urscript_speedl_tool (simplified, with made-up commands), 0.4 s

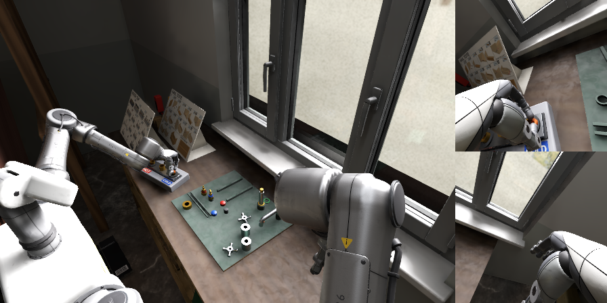R 194 466 308, 0 100 1, 96 0 27, 104, tips 9 -10 133, 25 112 135, 7 113 135, -11 113 131. L -304 809 1014, 0 100 0, -34 0 -94, 1, tips 18 -38 123, 19 -64 125, 7 -48 70, -11 -45 62. Base. Camera 1690, -3 57 82, 100 5 0

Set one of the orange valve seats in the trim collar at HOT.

right: speedl(in_tool([0.001, 0.000, 0.000, 0.00, 0.00, 0.00]), a=5)
right: rq_move(0)
right: set_thumb([0.000, 0.000, 0.000])
right: set_index([0.000, 0.000, 0.000])
right: set_middle([0.000, 0.000, 0.000])
right: set_ring([0.000, 0.000, 0.000])
left: speedl(in_tool([-0.219, -0.090, -0.013, -0.02, 0.01, 0.24]), a=5)
left: rq_move(255)
left: set_thumb([0.000, 0.000, 0.000])
left: set_index([0.000, 0.000, 0.000])
left: set_middle([0.000, 0.000, 0.000])
left: set_ring([0.000, 0.000, 0.000])
set_base([0.000, 0.000, 0.000])
